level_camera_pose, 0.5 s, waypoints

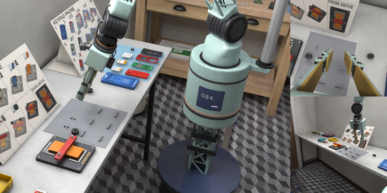R -193 940 1395, -36 93 6, 20 1 98, 42. Camera 1051, 4 56 83, 100 -7 0
R452735599464593506520501598042

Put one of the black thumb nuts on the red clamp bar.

R453740635496600500516501599042
